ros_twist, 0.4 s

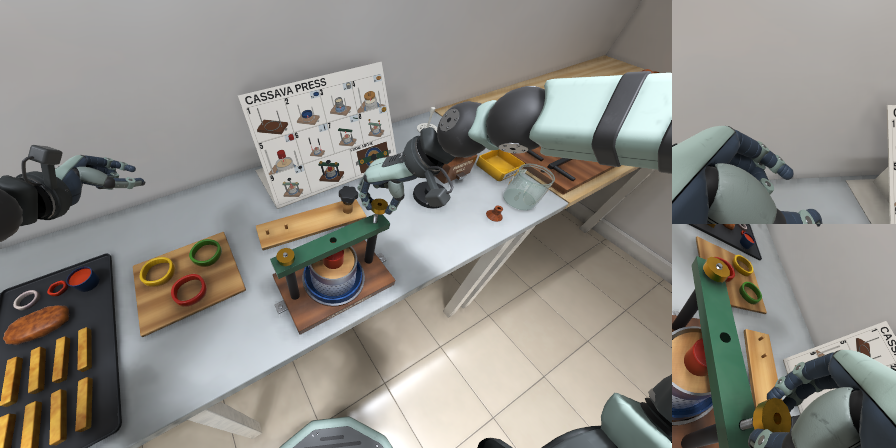R 491 -120 214, -1 0 -100, 52 85 -1, 23, tips 13 20 104, 20 55 105, 4 56 105, -8 35 48. L 551 313 271, 49 -66 -57, -81 -59 -1, 20, tips 13 -17 105, 13 -62 106, 6 -36 62, -8 -34 55. Base. Head -5 50. Camera 130 -6 606, 64 -6 -77, -9 -100 0

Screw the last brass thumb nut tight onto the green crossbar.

right_twist: {linear: {x: -0.007, y: 0.002, z: -0.019}, angular: {x: 0.00, y: 0.00, z: 0.00}}
right_gripper: {position: 0.008}
right_thumb: {thumb_x: 0.000, thumb_y: 0.000, thumb_z: 0.000}
right_index: {index_x: 0.000, index_y: 0.000, index_z: 0.000}
right_middle: {middle_x: 0.000, middle_y: 0.000, middle_z: 0.000}
right_ring: {ring_x: 0.000, ring_y: 0.000, ring_z: 0.000}
left_twist: {linear: {x: 0.000, y: 0.000, z: 0.000}, angular: {x: 0.00, y: 0.00, z: 0.00}}
left_gripper: {position: 0.020}
left_thumb: {thumb_x: 0.000, thumb_y: 0.000, thumb_z: 0.000}
left_index: {index_x: 0.000, index_y: 0.000, index_z: 0.000}
left_middle: {middle_x: 0.000, middle_y: 0.000, middle_z: 0.000}
left_ring: {ring_x: 0.000, ring_y: 0.000, ring_z: 0.000}
cmd_vel: {linear: {x: 0.000, y: 0.000}, angular: {z: 0.000}}
head: {pan: 0.00, tilt: 0.00}
